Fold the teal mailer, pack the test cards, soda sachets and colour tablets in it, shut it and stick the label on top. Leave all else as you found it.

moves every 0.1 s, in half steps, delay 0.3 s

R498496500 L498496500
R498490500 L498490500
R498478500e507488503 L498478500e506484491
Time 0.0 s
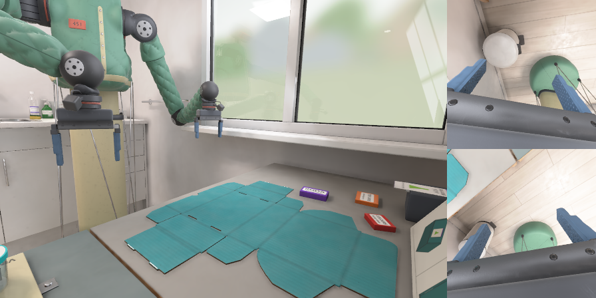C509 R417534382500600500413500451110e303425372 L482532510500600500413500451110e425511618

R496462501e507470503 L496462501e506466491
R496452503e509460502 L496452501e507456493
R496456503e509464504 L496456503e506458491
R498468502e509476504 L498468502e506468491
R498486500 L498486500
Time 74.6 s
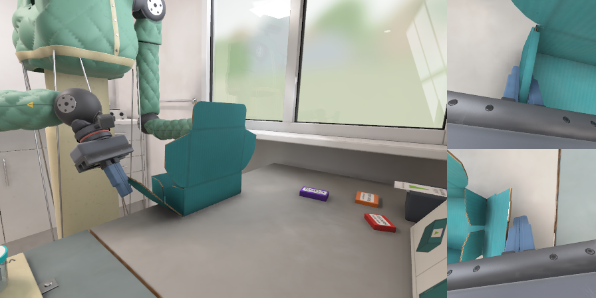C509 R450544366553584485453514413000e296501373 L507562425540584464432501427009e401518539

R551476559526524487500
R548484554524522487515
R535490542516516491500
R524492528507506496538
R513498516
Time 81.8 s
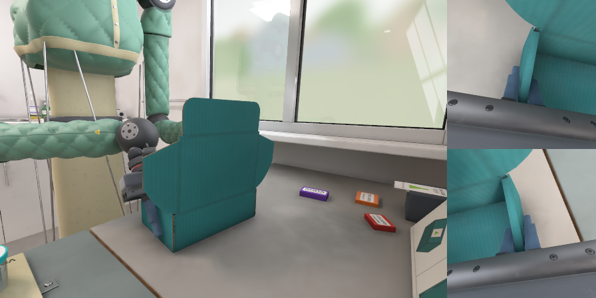C509 R471562350535584459424500435010e326515384 L513562387536584460425501434009e420518512

R538498476500498500500 L535498481500498500500
R541496473 L540496476
R547496470 L543496473500498500500
R549496470 L545496472
R545496472500498500500e552494475 L542496475
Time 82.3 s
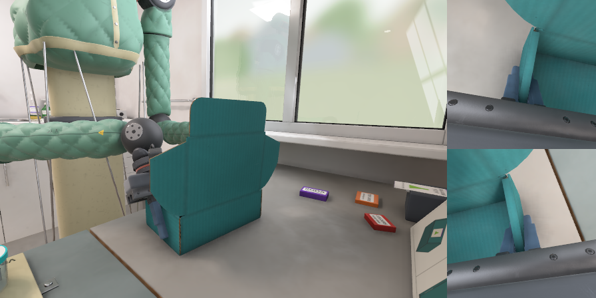C509 R476562346536584460425500434009e333515381 L519562384536584460425500434009e426519507

R543496473e548492476 L540496478500498498500
R538496476 L534496479
R529496480500500500527 L527496482500500500527
R516496489 L514496491500500500500
L504496497
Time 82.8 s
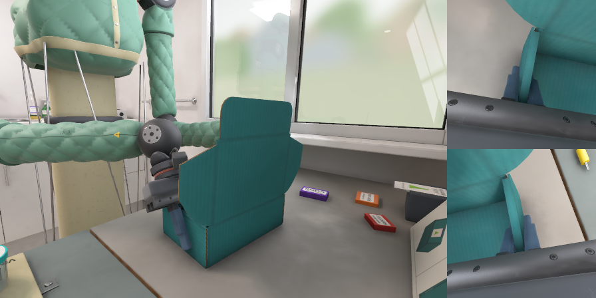C509 R489562339536585461426500432009e345514376 L531562376536584461426500432009e435519498

hold
hold
hold
hold
hold
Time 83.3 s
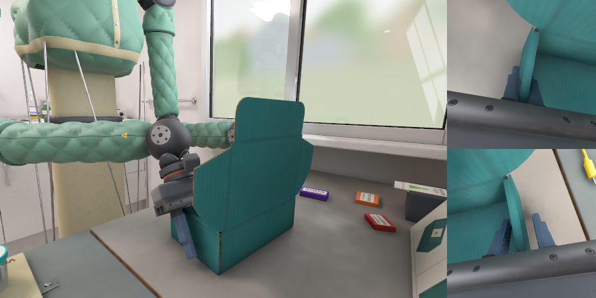C509 R492562336536585461426500432036e347513376 L534562374536585461427500432011e436519496

hold
hold
R498490500 L500490500
R502454498 L502454498
R505416493 L505416495
R499402496e510492480 L505408505
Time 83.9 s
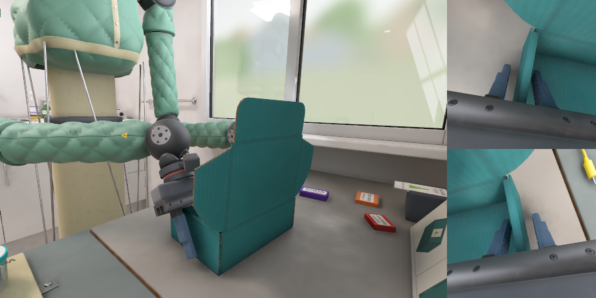C509 R492562336536585461426500433036e347513376 L534562374536585461426500432036e437519496

R490410502e504494479 L505420524
R480418510500494500500e491494477 L507442556
R470426514500488502500 L516462580
R470438514501476504500 L540480586500498502500
R480456512501468506500 L565496570503496504515
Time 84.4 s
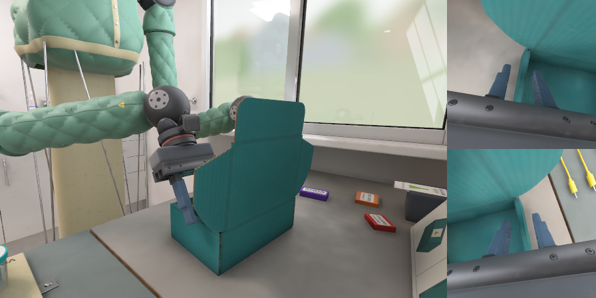C509 R492542336536585461427500432036e347512371 L535544377536585461426500432036e439518499

R482464504502464508500 L588510551507494507500
R486466501502462508500 L595516536508492509530
R487464497502462508500 L596516530508492509500
R485462495502462508500 L598516531508492509517
R484462493502462508500 L596514531508492511500
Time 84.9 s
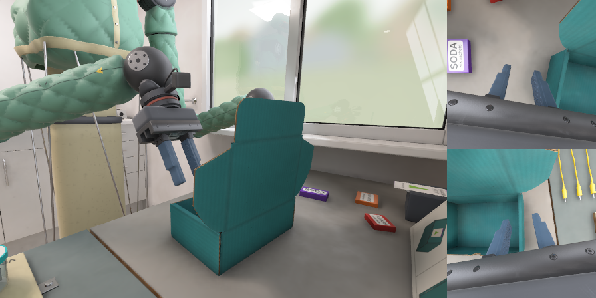C509 R485529339541587471446498416036e340508360 L551542395535587465428500430053e450517506

R486464491503462505503 L594512532508490511515
R489464484503462505500 L596512531508490509500
R490466482504462507500 L596514531510492508514
R494466479502462508500 L598516531510492508500
R495470476502462508500 L596514530508492509500e579468457
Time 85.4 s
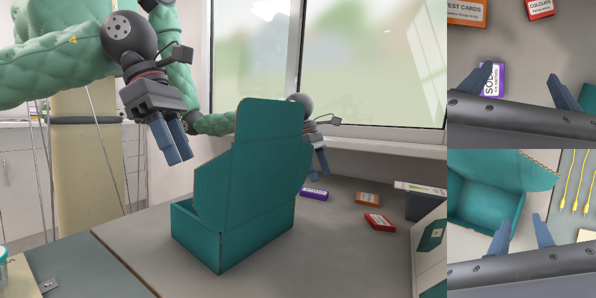C509 R483520337542590487478497402039e337500344 L577547402529592474434499424095e469512500

R499474474502462508500 L590512531508492509500
R505480473504462507500 L577510525508492509500
R509486472503462505500 L562506522505494505500
R512492471501462506500 L546502515503496504500
R515498472502462508500 L524500509502498502500
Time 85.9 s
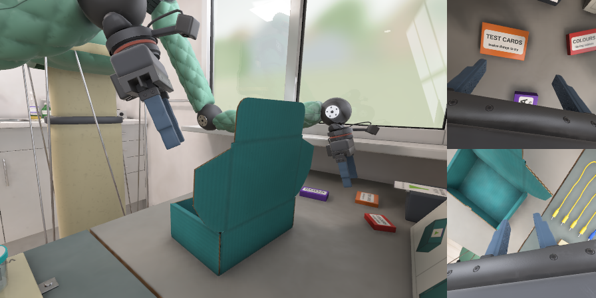C509 R482513331537593503513498401039e339490330 L602552410522596483440500420109e488504492

R519502474502462508500
R521506475501462506500
R520508478501464506500
R520508476502464508500
R518508476502466508500
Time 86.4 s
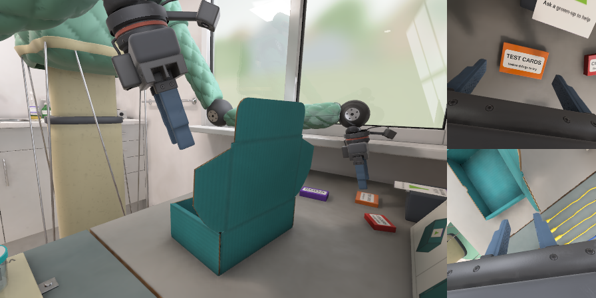C509 R487513323528595516547501412039e348482321 L611554413520597486442500419109e494501490

R509502486501478504500
hold
R496498501
hold
hold
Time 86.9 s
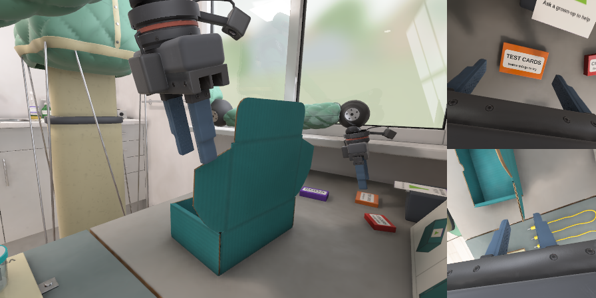C509 R492515318517596524568506427039e356477317 L611554412520597486442500419109e494501490

hold
R498498498
R496498499
hold
hold
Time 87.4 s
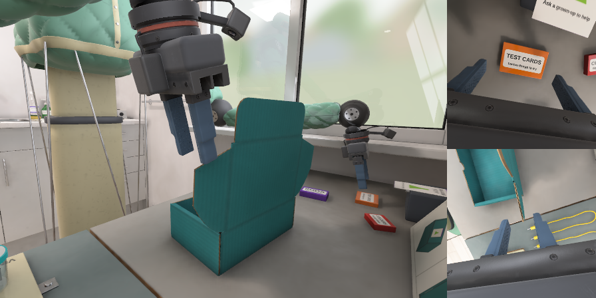C509 R492515318518596523568505427039e356477317 L611554413520597486442500419109e494501490

hold
L499512496
L502530491500498500500
L504540491
L507538493
L503530495
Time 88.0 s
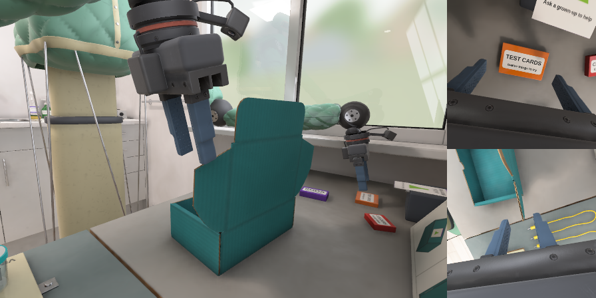C509 R491515318518596523568505427039e356477317 L611557412520597486442500418109e494501489

L501522496
L498510498
hold
hold
L498496500500500500496
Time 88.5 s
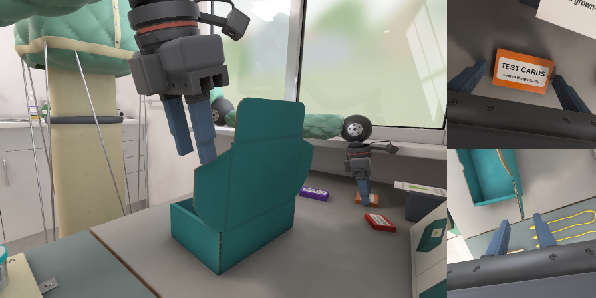C509 R491515318518596523568505427039e356477317 L613565410520597486443500418109e495500486

hold
hold
L498496500500500500496
hold
L496496501500500500496
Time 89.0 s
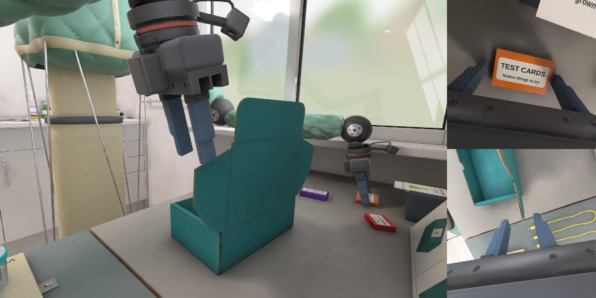C509 R491515318518596523568505427039e356477317 L613565410520597486443500418105e495500486

hold
L498496500500500500496
hold
L498496500500500500496
hold
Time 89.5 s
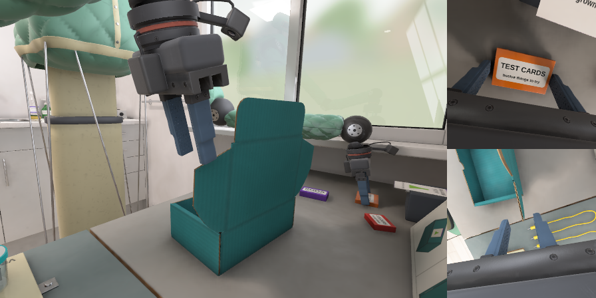C509 R491515318518596523568505427039e356477317 L613565411520597486443500418093e495500486

L498494498500500500496
hold
hold
L496496501
hold
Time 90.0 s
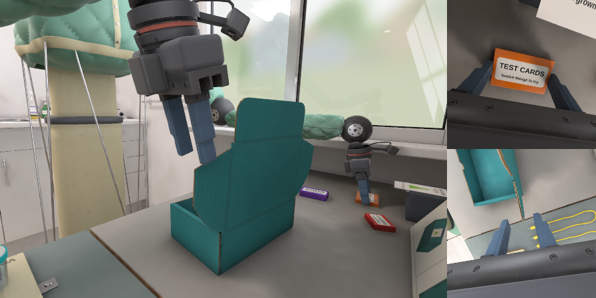C509 R491515318518596523568505427039e356477317 L613565410519597486443500418089e495500486

L496492501
L494470501500502498500
L488444500500504498500
L463426499500506500500
L436422499500506500500
L416430499500506500500
L402442498500506500500
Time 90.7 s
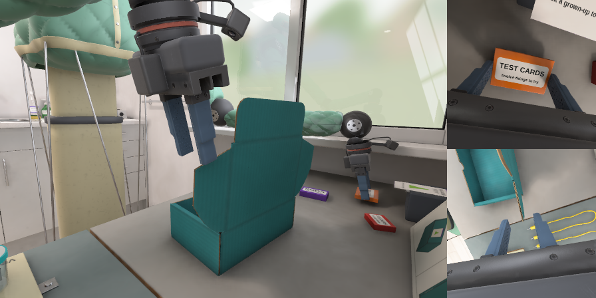C509 R491515318518596523568505427039e356477317 L611558410520597485441500419089e493501490

L395452497500506502500
R498498498 L395454497500508502500
L395452497500508502500
L393450497500506500500e447520513
L395452497500506500500
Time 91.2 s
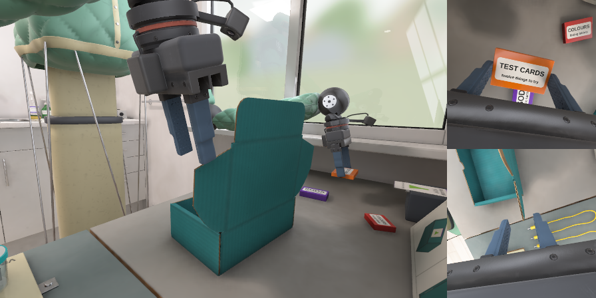C509 R491515318518596523568505427039e356477317 L588543410519597484437500423089e479508499

L394454493500508500500
L396464480500508502500
L396480462500506502500
L406498441500506500500
L416512427500506500500
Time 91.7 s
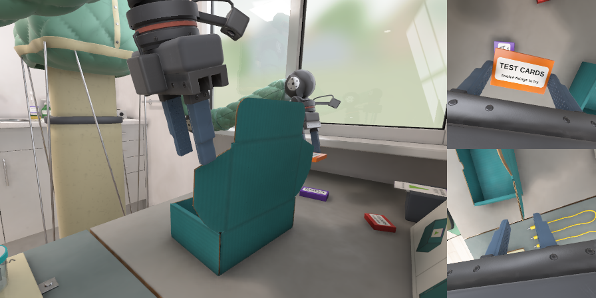C509 R491515318518596523568505427039e356477317 L561531409518597483432500427089e464513505

L421518420500506500500
L422518420500506500500
L425520421
L425520421
L423518422
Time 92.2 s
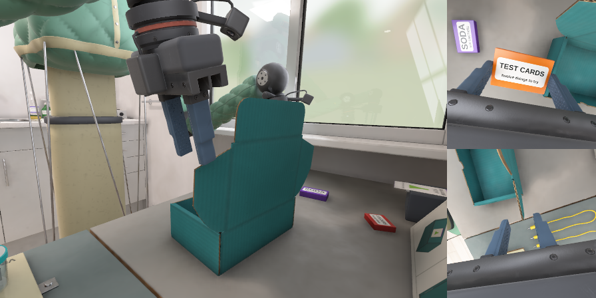C509 R491515318518596523568505427039e356477317 L538532392517597483428500431089e455516497

L425518423
L430518428
L435516434
L448512445
L461508459
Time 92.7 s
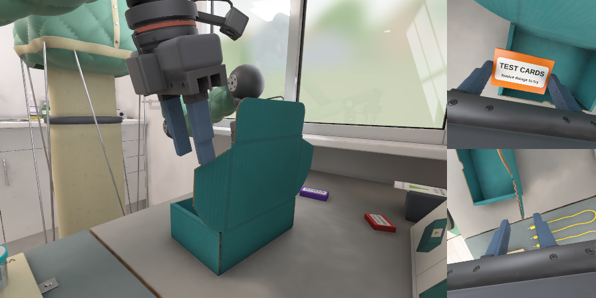C509 R491515318518596523568505427039e356477317 L518538371517597483427500431089e445517485

L480504480
L491500496
hold
hold
hold
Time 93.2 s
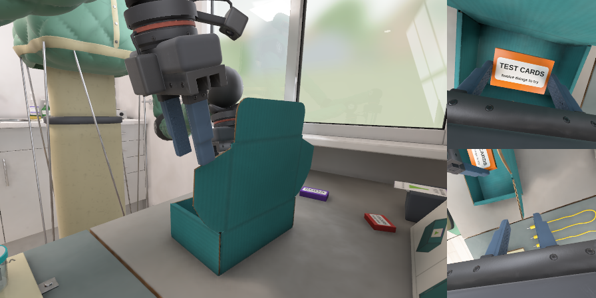C509 R491515317518596524568505427039e356477317 L508541360517597483427500431089e441517479

hold
hold
L503498504
hold
L501496504
hold
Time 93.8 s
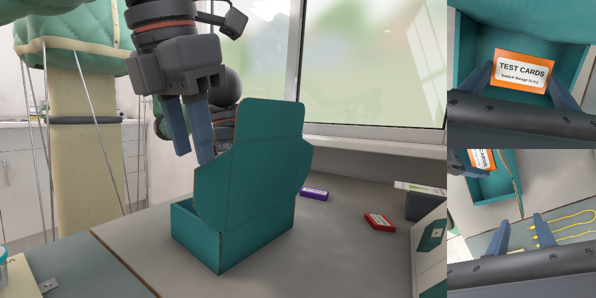C509 R491515317518596524568505427039e356477317 L508541360517597482427500431089e441517479

hold
L500524502
L500550502
L501566504
L501568504
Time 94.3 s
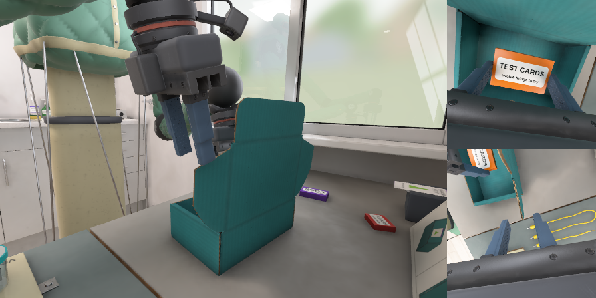C509 R491515318518596523568505427039e356477317 L508543360517597482427500431089e441517479

L501564504
L498554502
L498538502
L498528502500500500511
L500512502
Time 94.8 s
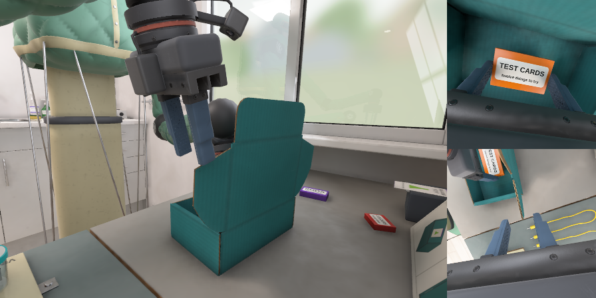C509 R491515318518596523568505427039e356477317 L508560360517597482427500431089e439518482

L500502502
hold
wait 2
L500492502
L500462502500498500500
L501430504500494500500
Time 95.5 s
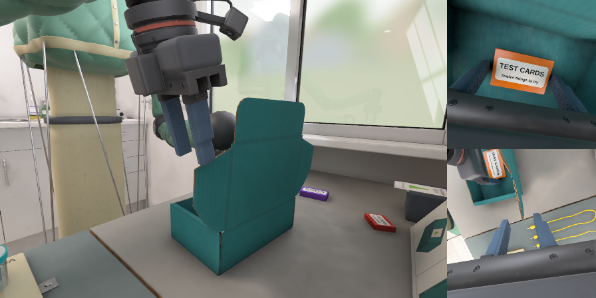C509 R491515318518596523568505427039e356477317 L508564360517597483427500431100e439518482

L506406509498490500500
L514400520500490500500
L534420546500490500500
L555454570500490500496
L569478588500490500500
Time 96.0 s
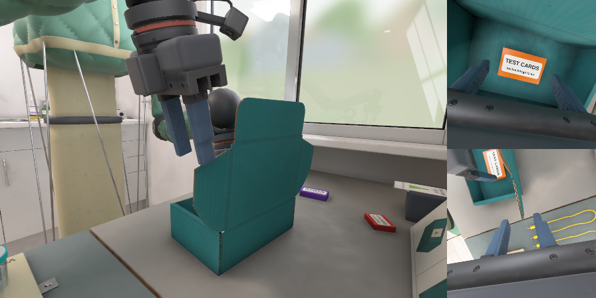C509 R491515317518596524568505427039e356477317 L510547362518597483431500427100e439518480

L571490590500490500500
L574496593500488500496
L573498587500488500500
L576504583500490500496
L581512579500490500500
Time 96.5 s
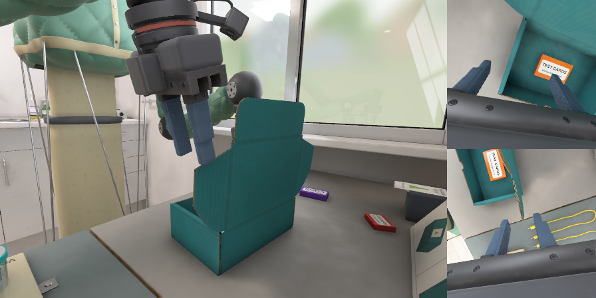C509 R491515318518596523568505427039e356477317 L527540383519597485439500421093e444518491

L585520575502492500496
L587526568500494500500
L586530564500496500496
L585530564
L580526561
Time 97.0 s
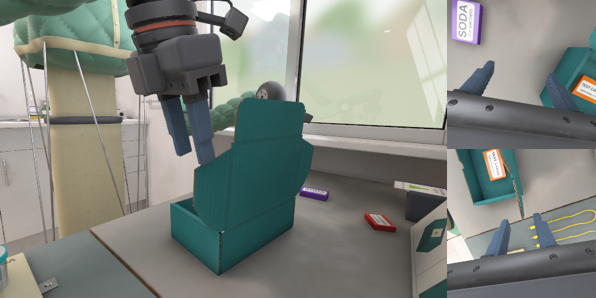C509 R491515318518596523568505427039e356477317 L549545402520597486445500417085e453516500

L575524556
L560518545
L546512534
L522504518
hold
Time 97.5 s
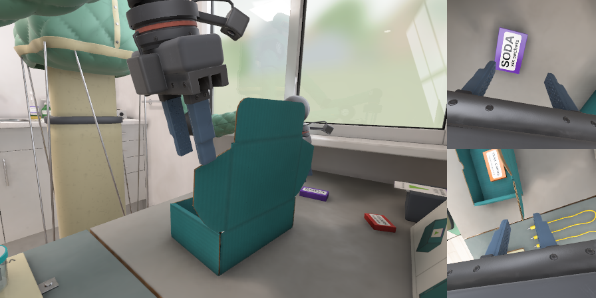C509 R491515318518596523568505427039e356477317 L569553417520597487446500416081e463514507

L498496500
hold
hold
hold
L496498499
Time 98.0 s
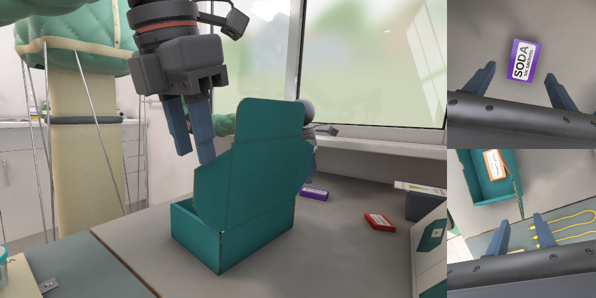C509 R491515318518596523568505427039e356477317 L573553419520597487446500416081e465513508

hold
L496496499
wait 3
L502514498
L503532493
L505542493
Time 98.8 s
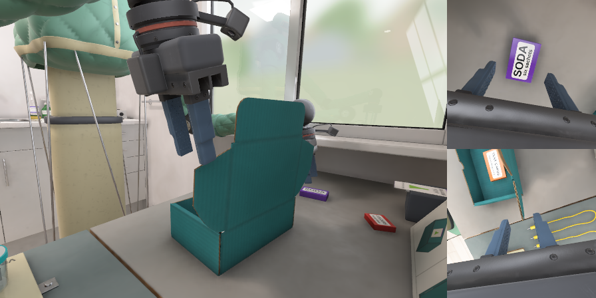C509 R491515318518596523568505427039e356477317 L572553419520597487446500416081e464513508

L507540494
L505532497
L504524497
L500510498
hold
